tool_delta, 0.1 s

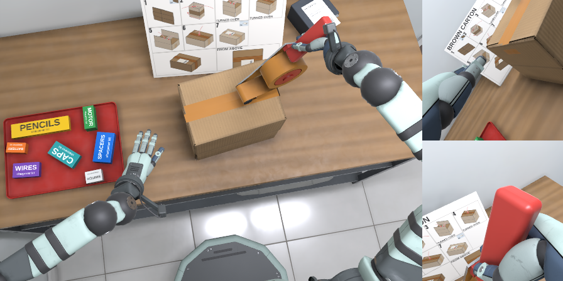R 206 813 448, -76 58 29, 58 40 71, 13, tips 11 25 104, 18 49 104, 4 54 105, -11 48 102. L -157 1011 198, 2 99 16, -15 16 -98, 25, tips 47 -87 63, 22 -120 81, 4 -129 86, -15 -121 82. Base. Camera 1222, 1 97 26, 100 -1 0

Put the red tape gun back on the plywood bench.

R493545457502501502487t502526489i499493498m501486494r501494498 L501500500t499500500i500500500m500500500r500500500 B500500500
